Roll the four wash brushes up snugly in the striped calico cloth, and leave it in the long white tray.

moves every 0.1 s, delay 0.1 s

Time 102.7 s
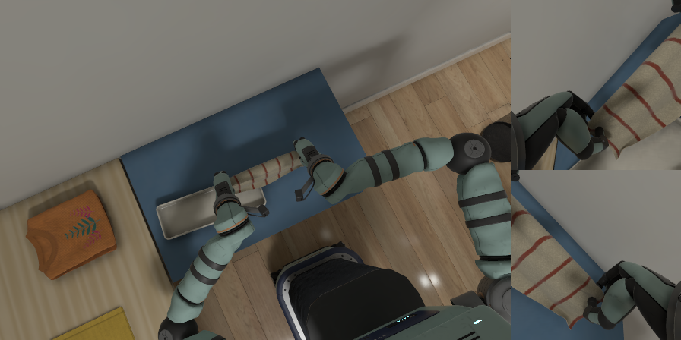C580 R524742301494598516463483591000t513526591i517539591m506538553e608690289 L474742280494599516537517409000t513474590i517462590m506462553e453721186

R456499474507502503500 L455499478507502503500
R456499474508502503500 L454498479508502504500
R457499475508501504500 L455498479508502504500
R462499478507501504500e460505474 L460498480506501503500
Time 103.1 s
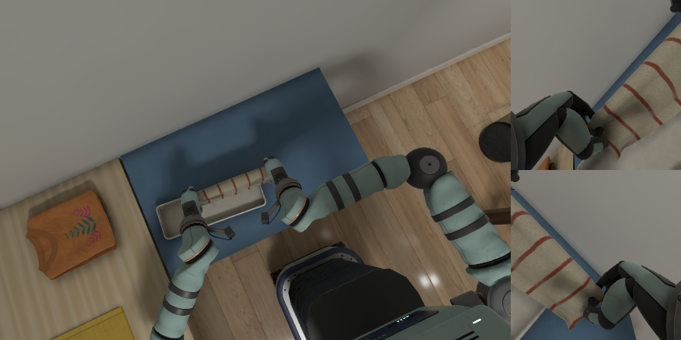C580 R504742290491596527467471590000t513526591i517539591m506538553e587694280 L453742271490596527533529410000t513474590i517462590m506462553e448716166

R468499481505501503500 L467498483505501502500
R477499486504501502500 L476498488504501502500
R485499491503501502500 L484499492503501501500
R493499496 L493498497
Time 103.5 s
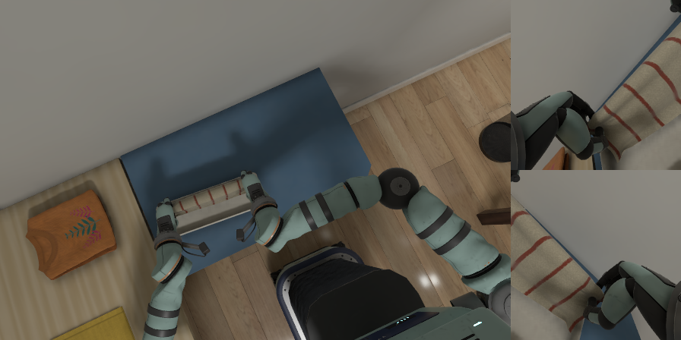C580 R492742284489593534470464588000t513526591i517539591m506538553e575695271 L441742266489594533531535412000t513474590i517462590m506462553e447712156

L499498499
hold
hold
R502498499
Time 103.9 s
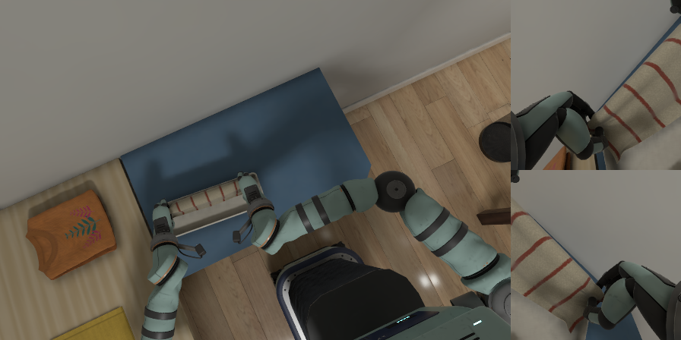C580 R491742284488593534470464588000t513526591i517539591m506538553e575695270 L440742265489593534531536412000t513474590i517462590m506462553e447712156

hold
hold
L502498500
hold
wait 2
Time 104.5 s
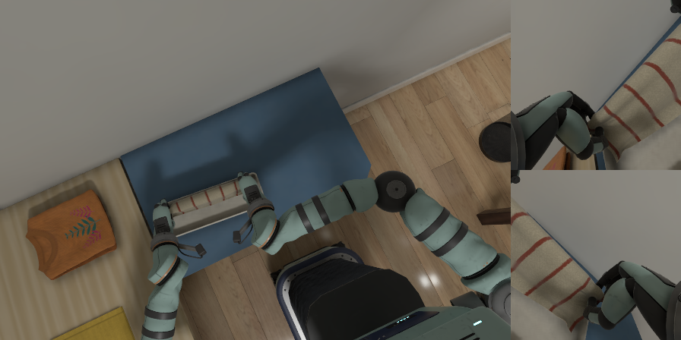C580 R492742284488593534470464588000t513526591i517539591m506538553e575695270 L440742266489593534531536412000t513474590i517462590m506462553e447712156

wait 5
R502510499498500499500 L502509498498500500500
R502521497495500498500 L502521497495500499500
R503523493492500497500 L503524494492500497500
R505521491490500497500 L505521491490500496500
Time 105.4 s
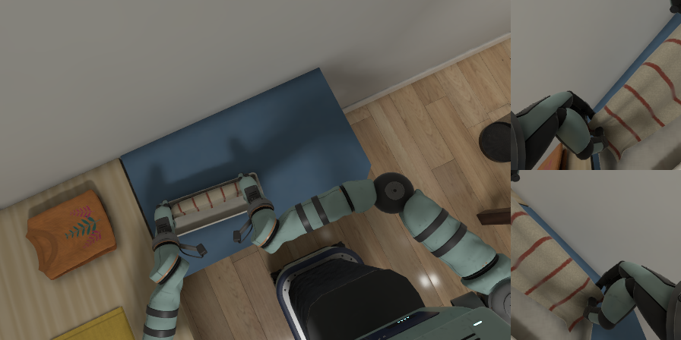C580 R492749283490595529469469590000t513526591i517539591m506538553e575699269 L441749265490595529531530410000t513474590i517462590m506462553e447713157

R505517490491500497500e500506498 L505516490491500497500
R505513491492500497500e499504498 L505513491492500497500
R504511494494500498500e500505498 L503511493494500498500
R502509496496500499500 L502509496496500499500
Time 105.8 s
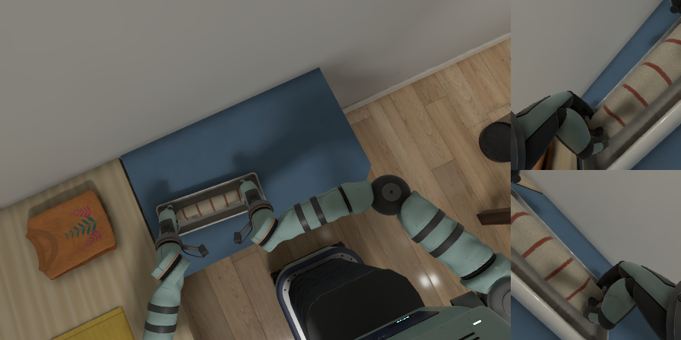C580 R493757279495599516468483593000t513526591i517539591m506538553e575702269 L442757260494599516532517407000t513474590i517462590m506462553e447713158

R501505498497500500500 L502505498
R502501499 L501501499499500500500
R502499500500500500500 L501499499
hold
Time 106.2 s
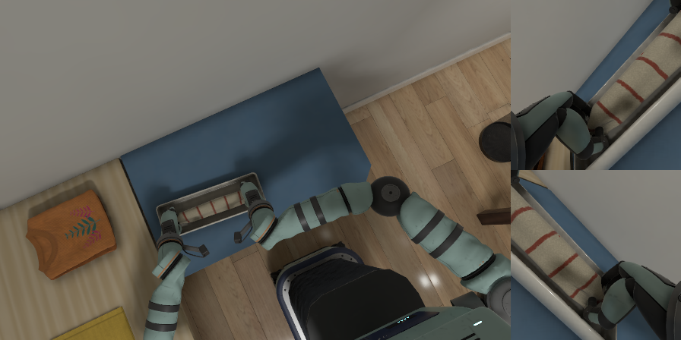C580 R494759278495599513468486594000t513526591i517539591m506538553e575703269 L443759260495599513533514407000t513474590i517461590m506462553e447713158

hold
R503498500t502508495i502491493 L499498499t502492496i502508494
R505497501t501503498i500501497m500499502 L497497499t501498499i500498499m500500502
R507495504t501495500i498516501m500499506 L494495499t501505500i498484502m500500504
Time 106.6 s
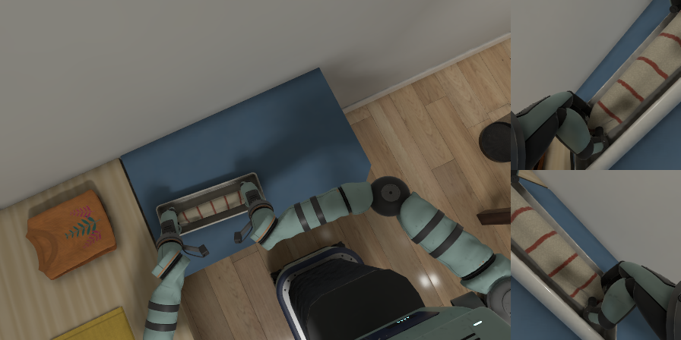C580 R494759278495599513468486594000t514526591i517539591m506538553e575703269 L442759260495599513533514406000t514474590i517461590m506462553e447713158

R510493505t500491501i498518501 L491493498t500509501i497480502m500503507
R510489504t499490501i497520501 L492488498t499510501i497480501m500501507
R508484502t499495500i498511500m500500505 L495484497t499505500i498489500
R506479499 L498479496i500496500m500499503
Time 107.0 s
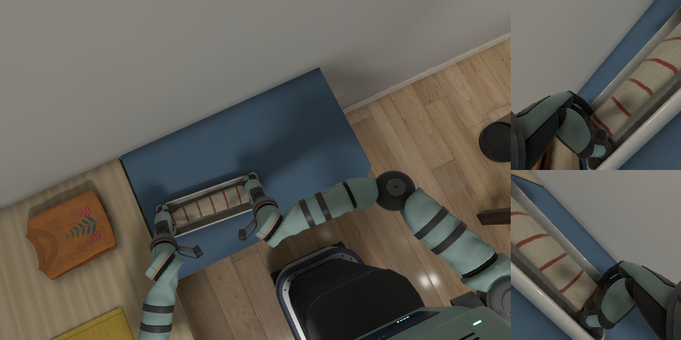C580 R497756280495599513468486594018t514517591i514560591m506537559e579701273 L438756259495599513533514406018t514483591i514440591m506464560e446709157

R504475497 L500475496
R503468496i500499500 L501468496
R503463497i500499500e500478504 L502462496
R503464498 L502463497
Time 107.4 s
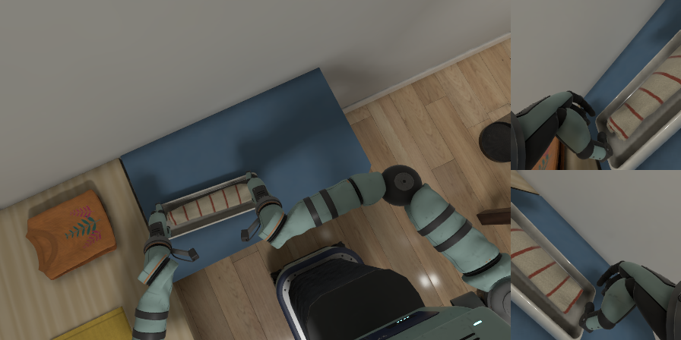C580 R498744279495599513468486594019t513517591i514562591m506536563e580693275 L438744258495599513533514407019t514483591i514438591m506463562e444700155

R502469499 L501469499
R502477500 L501477500
R501485499 L502484500
R501491499 L502491499
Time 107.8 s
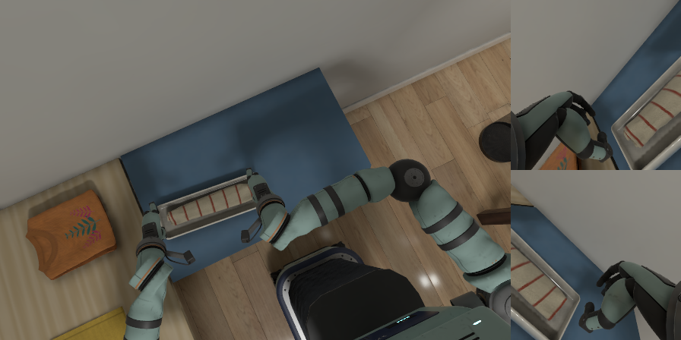C580 R499732279495599513468486594019t513517591i514562591m506536563e580687275 L438733257495599513533514407019t513483591i514438591m506463562e444694155

L501496499
hold
hold
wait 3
R503499500
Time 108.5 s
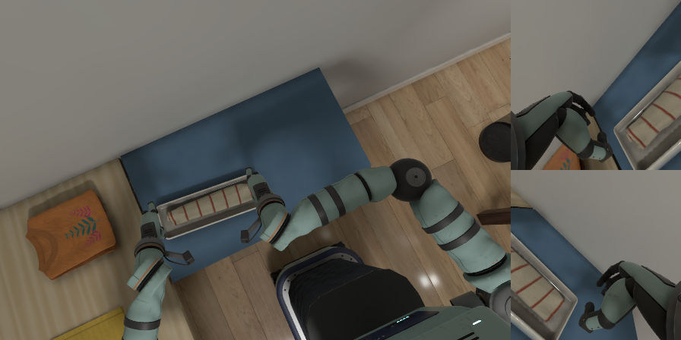C580 R499731279495599513468486594019t513517591i514562591m506536563e580687275 L438732257495599513533514407019t513483591i514438591m506463562e444693155

hold
hold
hold
hold
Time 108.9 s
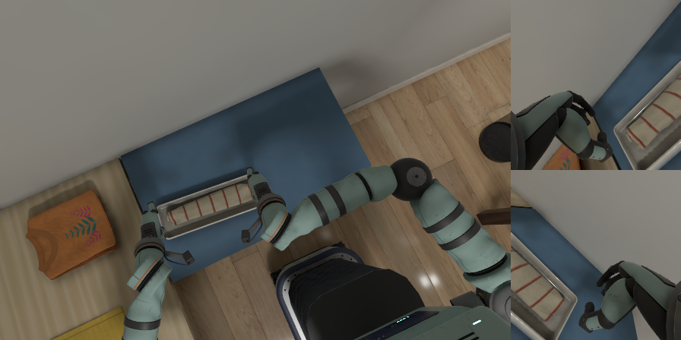C580 R499732279495599513468486594019t513517591i514562591m506536563e580687276 L438732257495599513533514406019t513483591i514438591m506463562e444693155

hold
hold
hold
hold
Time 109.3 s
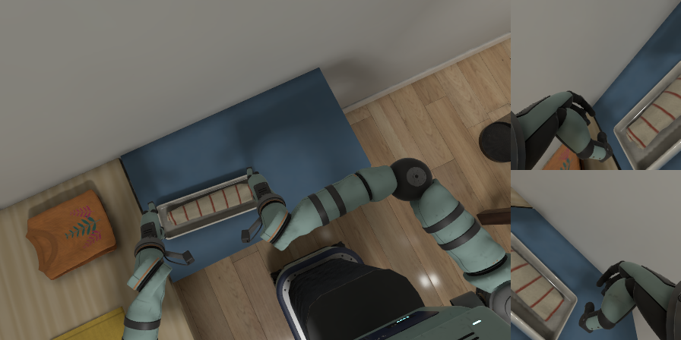C580 R499732279495599513468486594019t513517591i514562591m506536563e580687276 L438732257495599513533514406019t513483591i514438591m506463562e444693155

hold
hold
hold
hold
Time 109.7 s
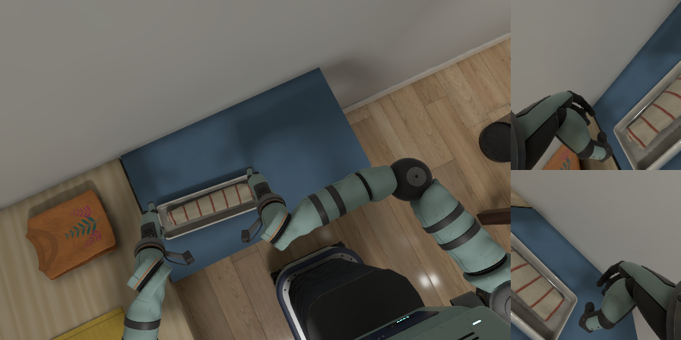C580 R499732279495599513468486594019t513517591i514562591m506536563e580687276 L438732257495599513533514406019t513483591i514438591m506463562e444693155

done
